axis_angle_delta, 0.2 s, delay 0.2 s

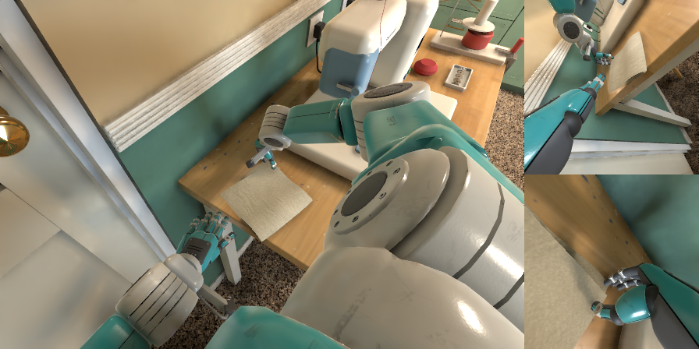R 302 -409 774, -25 -9 -97, 90 -40 -19, 27, tips 10 13 82, 14 45 83, 2 55 82, -8 58 80, -18 53 72. L 243 -149 823, 14 -10 -99, -34 93 -14, 20, tips 37 -68 49, 17 -95 64, 3 -101 67, -12 -95 65, -26 -81 56. Head -55 52. Camera 81 -65 1253, 35 -50 -79, -82 -57 0

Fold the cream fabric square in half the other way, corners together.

right position: 0.0 0.1 -0.4; rotation: -0.43 -0.90 0.00 4.6; thumb: 0.0 0.0 0.0; index: 0.0 0.1 0.0; ring: 0.0 0.0 0.0; little: 0.0 0.0 0.0
left position: 0.0 0.0 0.0; gripper: 1.9; thumb: -0.1 0.0 0.1; index: 0.0 0.0 0.1; middle: 0.0 0.0 0.0; ring: 0.0 0.0 0.0; little: 0.0 0.0 0.0
head: -0.1 -0.1
